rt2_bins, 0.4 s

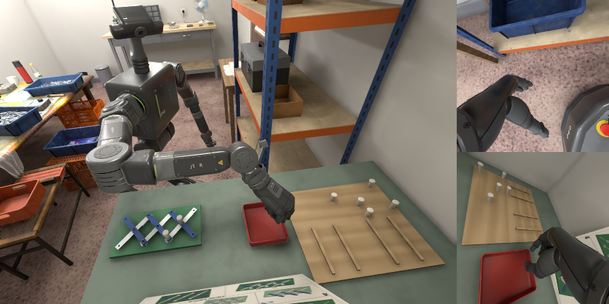R 612 -416 939, 0 0 -100, 95 -30 0, 13, tips 14 27 124, 15 67 125, 6 43 73, -10 40 66, -22 39 59. L 103 399 348, -26 -48 -84, -57 -62 53, 96, tips 15 12 123, 21 -106 124, 4 -106 125, -13 -107 122, -28 -104 102. Base. Camera 578 -773 1472, -20 74 -65, 97 21 -6

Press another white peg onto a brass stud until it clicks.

0 130 129 127 128 128 128 219 128 128 128 128 128 128 128 128 128 128 128 128 128 128 128 129 128 128 128 128 128 0 128 128 128 128 128 128 128 128 128 128 128 128 128 128 128 197 115 166
